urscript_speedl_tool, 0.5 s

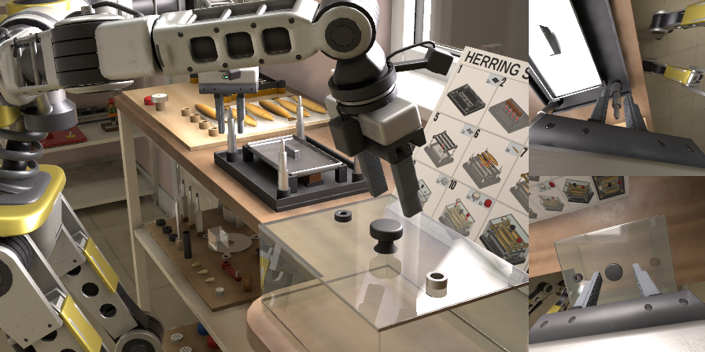R 134 336 783, 27 95 14, 44 0 -90, 55. L -80 458 1426, 0 100 0, -100 0 7, 26. Base. Camera 539, -1 37 93, 100 3 0

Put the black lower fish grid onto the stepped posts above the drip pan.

speedl(in_tool([0.000, 0.000, 0.000, 0.00, 0.00, 0.00]), a=5) # right
rq_move(128) # right
speedl(in_tool([-0.066, 0.004, -0.128, 0.00, 0.00, -0.02]), a=5) # left
rq_move(194) # left
set_base([0.000, 0.000, 0.000])
